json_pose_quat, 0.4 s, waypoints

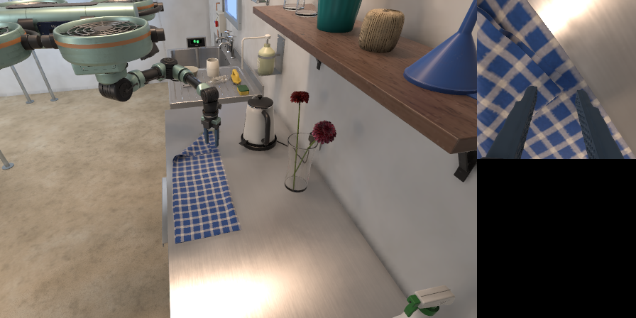R 419 -36 50, -2 2 -100, 76 -64 -3, 43. Camera 310 -1120 784, 17 77 -61, 98 -22 -1
{"arm": {"position": [0.419, -0.036, 0.050], "rotation": [0.015, -0.906, -0.422, 0.007], "gripper": 0.043}}

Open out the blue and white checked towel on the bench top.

{"arm": {"position": [0.418, -0.036, 0.017], "rotation": [0.014, -0.907, -0.421, 0.007], "gripper": 0.042}}
